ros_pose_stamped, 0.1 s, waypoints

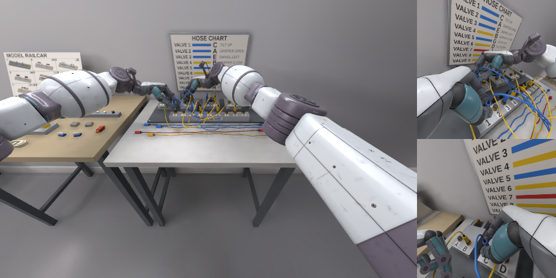R 1047 138 939, -21 71 -68, 97 25 -4, 0, tips 20 43 153, 25 71 155, 9 56 78. L 932 185 942, -26 -68 -68, -93 37 -2, 0, tips 22 -44 152, 24 -71 154, 9 -56 79. Base. Head 0 40. Camera 254 0 1271, 77 0 -64, 0 -100 0
right_pose: {position: {x: 1.0470, y: 0.1377, z: 0.9386}, orientation: {x: -0.566, y: -0.719, z: -0.232, w: 0.328}}
right_gripper: {position: 0.0001}
right_thumb: {thumb_x: 0.0199, thumb_y: 0.0432, thumb_z: 0.1527}
right_index: {index_x: 0.0249, index_y: 0.0711, index_z: 0.1547}
right_middle: {middle_x: 0.0087, middle_y: 0.0562, middle_z: 0.0782}
left_pose: {position: {x: 0.9317, y: 0.1846, z: 0.9419}, orientation: {x: 0.512, y: -0.762, z: 0.229, w: 0.324}}
left_gripper: {position: 0.0000}
left_thumb: {thumb_x: 0.0216, thumb_y: -0.0437, thumb_z: 0.1519}
left_index: {index_x: 0.0244, index_y: -0.0708, index_z: 0.1536}
left_middle: {middle_x: 0.0087, middle_y: -0.0556, middle_z: 0.0786}
base: {forward: 0.0000, left: 0.0000, turn_left: 0.000}
head: {pan: -0.001, tilt: 0.698}

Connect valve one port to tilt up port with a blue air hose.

right_pose: {position: {x: 1.0470, y: 0.1377, z: 0.9367}, orientation: {x: -0.566, y: -0.719, z: -0.233, w: 0.329}}
right_gripper: {position: 0.0000}
right_thumb: {thumb_x: 0.0218, thumb_y: 0.0526, thumb_z: 0.1504}
right_index: {index_x: 0.0262, index_y: 0.0614, index_z: 0.1517}
left_pose: {position: {x: 0.9323, y: 0.1846, z: 0.9403}, orientation: {x: 0.512, y: -0.762, z: 0.229, w: 0.324}}
left_thumb: {thumb_x: 0.0256, thumb_y: -0.0638, thumb_z: 0.1453}
left_index: {index_x: 0.0272, index_y: -0.0533, index_z: 0.1469}
left_middle: {middle_x: 0.0086, middle_y: -0.0552, middle_z: 0.0792}
base: {forward: 0.0001, left: 0.0000, turn_left: 0.000}
head: {pan: -0.007, tilt: 0.698}
